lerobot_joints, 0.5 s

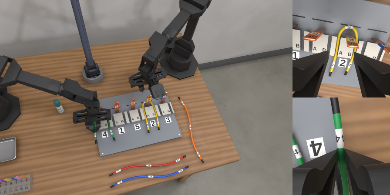R joints 64 26 86 -15 65 -98, 313 -67 57, 23 -6 -97, -22 -98 1, 7. L joints 56 -2 103 -1 78 57, 256 184 171, 2 0 -100, -2 100 -1, 30. Camera 706 -56 999, -43 24 -87, 36 93 8
{"right_j1.pos": 63.6, "right_j2.pos": 26.4, "right_j3.pos": 86.3, "right_j4.pos": -14.9, "right_j5.pos": 65.3, "right_j6.pos": -97.7, "right_grip.pos": 10, "left_j1.pos": 56.1, "left_j2.pos": -2.1, "left_j3.pos": 102.7, "left_j4.pos": -0.9, "left_j5.pos": 78.5, "left_j6.pos": 57.4, "left_grip.pos": 45}

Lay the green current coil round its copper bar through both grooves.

{"right_j1.pos": 62.9, "right_j2.pos": 28.3, "right_j3.pos": 84.6, "right_j4.pos": -12.4, "right_j5.pos": 63.9, "right_j6.pos": -103.2, "right_grip.pos": 0, "left_j1.pos": 56.1, "left_j2.pos": -2.1, "left_j3.pos": 102.7, "left_j4.pos": -0.9, "left_j5.pos": 78.5, "left_j6.pos": 57.4, "left_grip.pos": 45}
